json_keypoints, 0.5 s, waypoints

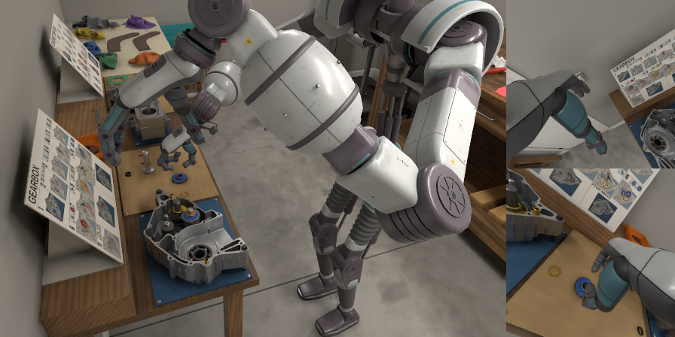R 629 -221 57, 1 0 -100, 100 1 1, 17, tips 24 32 133, 25 84 136, 9 54 93. L 729 302 521, 0 0 -100, -100 0 0, 119, tips 22 14 152, 30 -130 154, 6 -130 154. Base. Camera 773 870 895, -29 -74 -61, -94 35 3
{"right": {"points": [628.4, -220.5, 176.7, 610.8, -220.9, 56.6, 647.7, -220.8, 56.8], "thumb": [24.1, 31.9, 133.1], "index": [25.3, 84.2, 135.7], "middle": [8.7, 53.9, 92.9]}, "left": {"points": [729.7, 302.7, 641.3, 659.7, 302.2, 521.6, 798.7, 302.2, 521.0], "thumb": [21.5, 13.6, 151.9], "index": [29.9, -129.6, 153.6], "middle": [5.8, -130.1, 154.5]}, "base": [0.0, 0.0, 0.000]}

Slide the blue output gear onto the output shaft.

{"right": {"points": [626.8, -223.2, 127.8, 610.6, -222.8, 7.4, 647.6, -222.9, 8.2], "thumb": [24.0, 32.2, 133.2], "index": [24.9, 84.2, 135.5], "middle": [8.7, 54.0, 92.2]}, "left": {"points": [730.0, 302.8, 641.6, 660.0, 302.4, 521.9, 799.0, 302.4, 521.3]}, "base": [0.2, -0.1, 0.000]}
